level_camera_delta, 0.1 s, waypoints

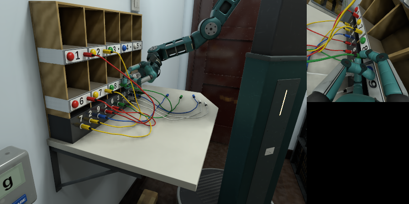R -96 228 799, -70 39 -60, -70 -17 70, 19, tips 0 30 106, 11 7 151, -10 6 149. Base. Camera 353, 1 35 94, 100 -4 0

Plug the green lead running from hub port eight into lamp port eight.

R494499504500500500499t500500500i479488486m520488485 B500500500
